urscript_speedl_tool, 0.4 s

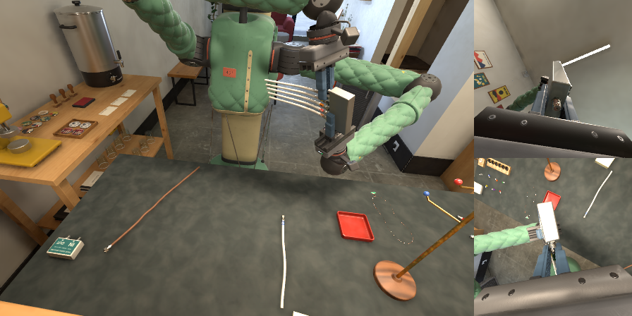R 231 241 535, 27 95 -14, -84 16 -52, 11. L 264 287 514, -34 -93 -15, 79 -37 48, 22. Camera 1407, 2 65 76, 100 -3 0

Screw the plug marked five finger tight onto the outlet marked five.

speedl(in_tool([-0.008, 0.000, 0.000, 0.50, 0.07, 0.17]), a=5) # right
rq_move(254) # right
speedl(in_tool([-0.001, 0.003, 0.001, 0.00, 0.00, 0.00]), a=5) # left
rq_move(255) # left
